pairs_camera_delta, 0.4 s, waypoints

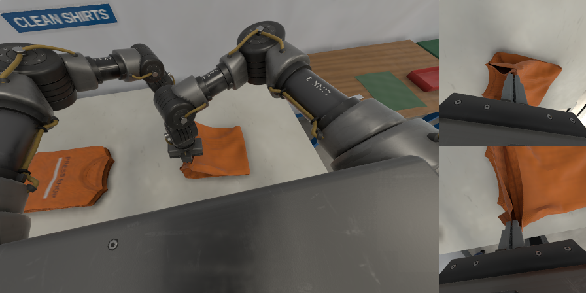R -123 50 611, -8 47 88, 99 -9 14, 2. L -156 -133 710, 24 42 87, 96 -23 -15, 2. Base. Head -12 62. Camera 728, 0 -47 -88

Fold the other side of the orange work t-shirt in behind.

R: position x=+30 y=-22 z=-28 rotation rx=-2.6 ry=-2.4 rz=+1.2 grip=-1 | L: position x=+30 y=-21 z=-28 rotation rx=+0.2 ry=+1.8 rz=-0.8 grip=-1 | base forward=+0 left=+0 turn_left=+0.0
